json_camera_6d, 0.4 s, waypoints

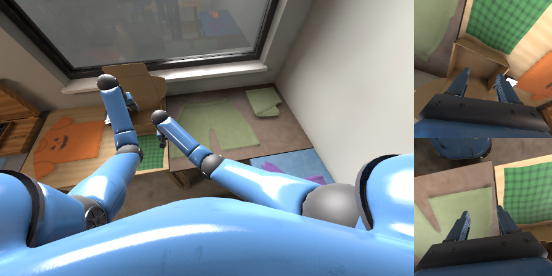R -208 25 805, 0 50 87, -98 15 -9, 60. L -432 -154 787, -9 32 94, -90 37 -21, 60. Base. Camera 883, 0 -50 -87
{"right": {"position": [-0.208, 0.025, 0.805], "rotation": [0.178, 0.853, -0.491, -0.984, 0.154, -0.089], "gripper": 0.060}, "left": {"position": [-0.432, -0.154, 0.787], "rotation": [0.418, 0.871, -0.257, -0.904, 0.372, -0.211], "gripper": 0.060}, "base": [0.000, 0.000, 0.000]}

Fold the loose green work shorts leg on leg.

{"right": {"position": [-0.208, 0.074, 0.891], "rotation": [0.178, 0.853, -0.491, -0.984, 0.154, -0.089], "gripper": 0.060}, "left": {"position": [-0.432, -0.105, 0.872], "rotation": [0.418, 0.871, -0.256, -0.904, 0.372, -0.211], "gripper": 0.060}, "base": [0.000, 0.000, 0.000]}
